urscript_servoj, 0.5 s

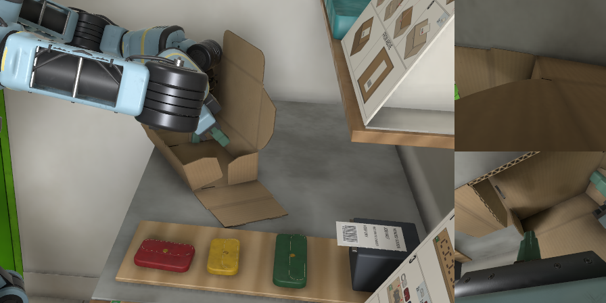R joints 102 33 -103 112 34 -66 -81, 544 -92 104, 65 14 -75, 0 98 18, 0. L joints 79 16 -64 67 60 -95 44, 552 120 15, -9 0 -100, -1 -100 0, 2. Torso joints 454. Base. Camera 78 -1292 694, 33 84 -43, 94 -35 4
servoj([1.7795, 0.5771, -1.7997, 1.9507, 0.5902, -1.1530, -1.4057]) # right
rq_move(255) # right
servoj([1.3813, 0.2735, -1.1225, 1.1723, 1.0393, -1.6601, 0.7667]) # left
rq_move(249) # left
set_torso([0.454])
set_base([0.000, 0.000, 0.0000])

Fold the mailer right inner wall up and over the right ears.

servoj([1.7772, 0.8279, -1.8956, 2.2609, 0.3282, -1.3301, -1.3185]) # right
servoj([1.3702, 0.2650, -1.1272, 1.1388, 1.0433, -1.6422, 0.7415]) # left
rq_move(255) # left
set_torso([0.453])
set_base([0.000, 0.000, 0.0007])
